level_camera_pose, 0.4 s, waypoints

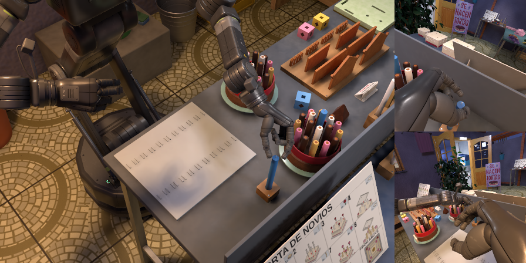R -215 776 747, 47 61 64, 88 -28 -37, 24, tips 15 27 124, 23 66 126, 7 66 125, -10 40 66, -21 39 60. L 204 936 658, -6 64 -77, -100 -1 6, 11, tips 15 -28 125, 15 -66 126, 6 -43 74, -10 -40 66, -22 -39 60. Base. Camera 1932, 0 79 62, 100 0 0
R446694437547561564588472463024t500500500i500500500m500500500r500500500l500500500 L551734414494564423400499506011t500500500i500500500m500500500r500500500l500500500 B500500500

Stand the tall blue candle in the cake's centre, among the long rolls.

Rm500499500 L551735415
